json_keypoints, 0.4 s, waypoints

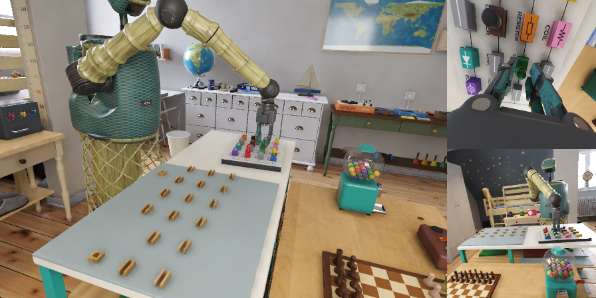R 738 242 78, -1 0 -100, 94 33 -1, 28. Base. Camera 1306 -755 441, -59 73 -34, 77 64 5
{"arm": {"points": [738.5, 243.0, 197.7, 715.1, 234.6, 77.9, 760.2, 250.2, 77.5]}, "base": [0.0, 0.0, 0.000]}

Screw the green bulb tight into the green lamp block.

{"arm": {"points": [729.1, 237.3, 277.7, 707.2, 227.1, 157.7, 750.8, 246.6, 157.6]}}
